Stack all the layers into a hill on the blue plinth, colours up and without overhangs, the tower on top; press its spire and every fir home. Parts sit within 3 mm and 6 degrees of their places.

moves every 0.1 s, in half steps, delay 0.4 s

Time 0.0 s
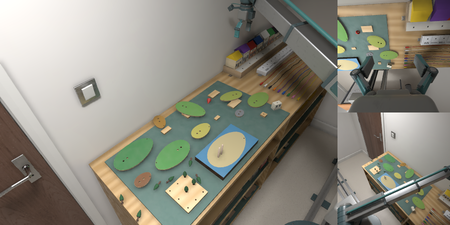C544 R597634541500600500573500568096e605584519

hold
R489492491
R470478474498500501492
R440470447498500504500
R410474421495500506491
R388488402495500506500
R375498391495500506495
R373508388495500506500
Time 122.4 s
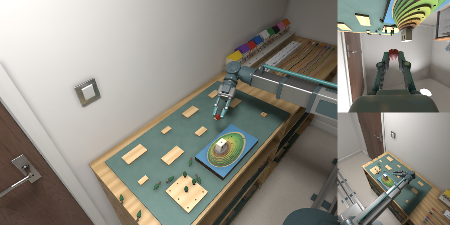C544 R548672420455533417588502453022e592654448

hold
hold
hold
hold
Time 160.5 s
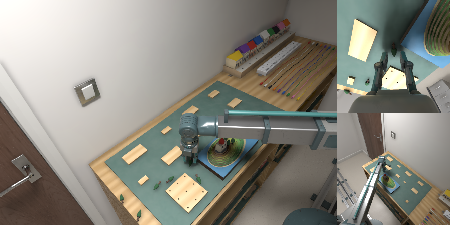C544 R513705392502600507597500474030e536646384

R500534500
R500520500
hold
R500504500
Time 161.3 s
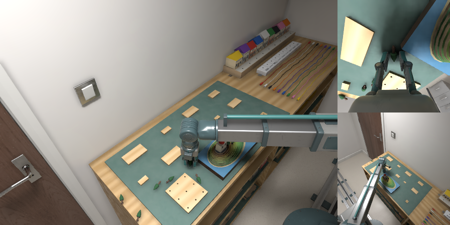C544 R513711392501600506597500475027e536652384

hold
hold
hold
hold
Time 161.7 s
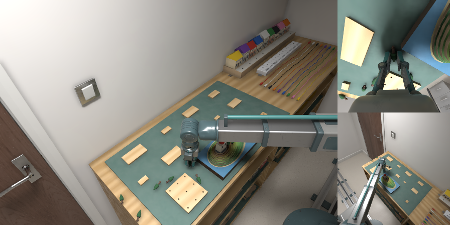C544 R513711392501600507597501475015e537652384

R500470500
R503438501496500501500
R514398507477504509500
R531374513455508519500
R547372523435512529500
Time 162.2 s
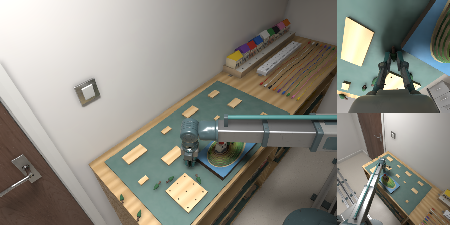C544 R513711392501600507597501475014e537652384

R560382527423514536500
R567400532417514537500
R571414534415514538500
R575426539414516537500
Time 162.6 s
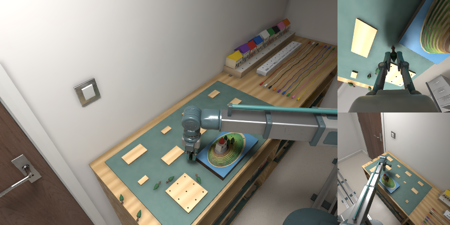C544 R516694393494599491596503472015e545636395

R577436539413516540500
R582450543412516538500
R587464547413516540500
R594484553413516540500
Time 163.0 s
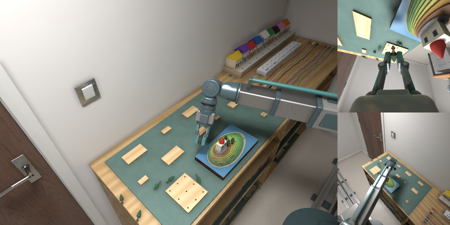C544 R525679398475585454593507463015e562632414

R599508556418514536500
R596552556437512528500
R584592549459508518500
R561620533480504509500
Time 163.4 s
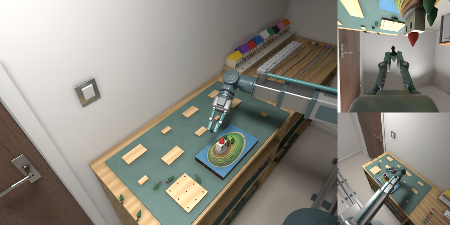C544 R539670405454545423587506451014e585643433

R537622519
R514588507
R504546502502498499500
hold
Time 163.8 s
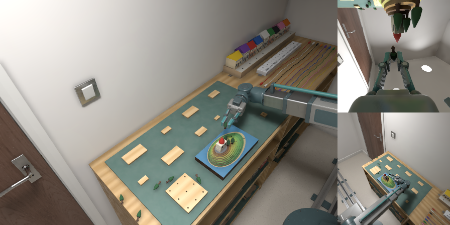C544 R557678415442501418582500442014e607674444

hold
hold
R503508501
R504514502497500499500
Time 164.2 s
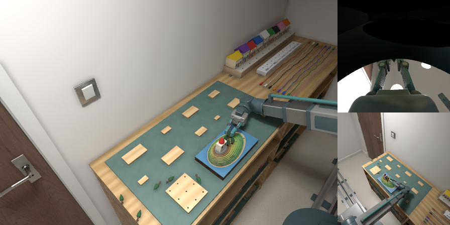C544 R560692416443498418582500443014e608684446

R504520502
R501518502
R500514500
hold
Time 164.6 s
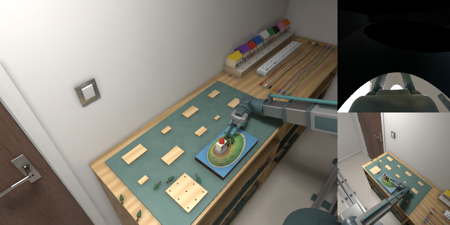C544 R560693416443499418582499443014e608685446

hold
R500508500
R500512500
R500516500
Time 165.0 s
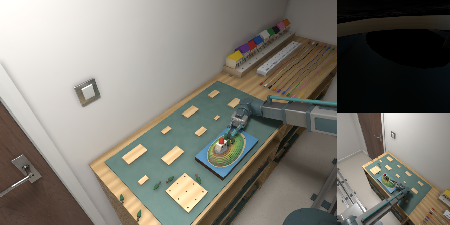C544 R560695417443498418582499443014e608687446

R500518500
R500520500
R500516500
R500512500
R500506500
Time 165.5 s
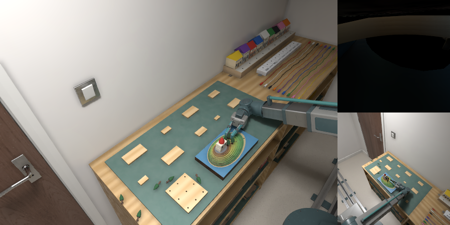C544 R561695417443496418582499443014e608688446

R500502500
R500500500
hold
hold
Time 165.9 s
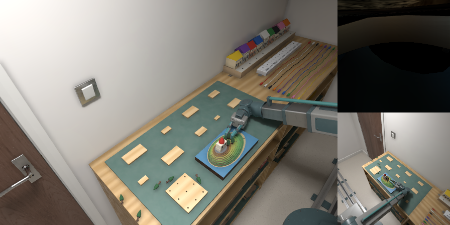C544 R561696417443496418582499443014e608689446

R500498500
R500496500
R501494502502500499500
hold
